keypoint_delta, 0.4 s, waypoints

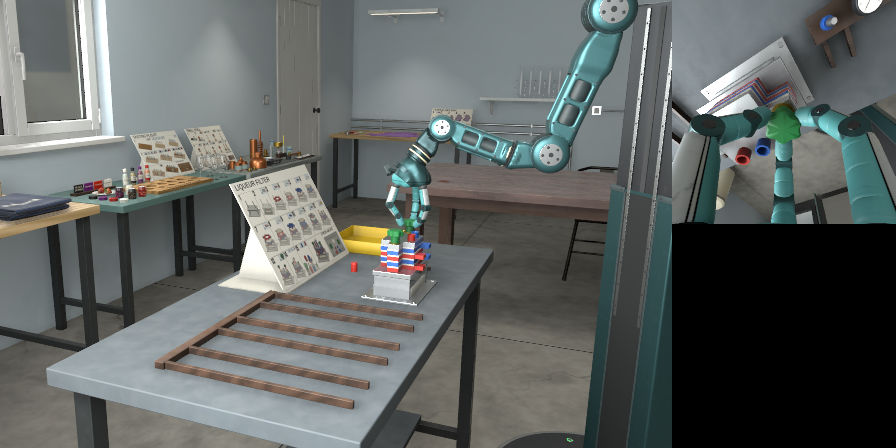R 193 349 1588, 0 100 0, 99 0 13, 27, tips 0 -23 152, 19 11 152, -19 11 152. Base. Camera 1316, 0 22 98, 100 -1 0

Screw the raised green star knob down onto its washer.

R500498501496500500505500501t500497500i501501500m499501500
